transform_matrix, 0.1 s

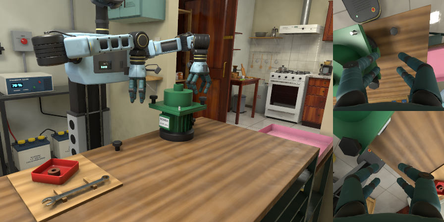R 386 -72 1061, 0 1 -100, 64 -77 0, 39, tips 18 -27 131, 19 28 131, -19 27 131, -19 -27 131. L 478 226 1070, 1 0 -100, 30 95 0, 39, tips 19 28 131, 19 -28 131, -19 -27 131, -19 27 131. Base. Camera 1072 -701 1253, -63 74 -25, 76 65 3
right matrix: 0.767 0.642 0.002 0.386 0.642 -0.767 0.008 -0.072 0.007 -0.005 -1.000 1.061; gripper: 0.039; thumb: 0.018 -0.027 0.131; index: 0.019 0.028 0.131; middle: -0.019 0.027 0.131; ring: -0.019 -0.027 0.131
left matrix: -0.953 0.302 0.012 0.478 0.302 0.953 -0.002 0.226 -0.012 0.002 -1.000 1.070; gripper: 0.039; thumb: 0.019 0.028 0.131; index: 0.019 -0.028 0.131; middle: -0.019 -0.027 0.131; ring: -0.019 0.027 0.131
base: 0.000 0.000 0.000

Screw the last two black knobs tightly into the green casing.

right matrix: 0.243 0.970 0.007 0.395 0.970 -0.243 0.002 -0.134 0.004 0.006 -1.000 1.017; ring: -0.019 -0.028 0.131
left matrix: -0.981 0.193 0.002 0.435 0.193 0.981 -0.002 0.260 -0.003 -0.001 -1.000 1.001; gripper: 0.038; thumb: 0.019 0.027 0.131; index: 0.019 -0.027 0.131
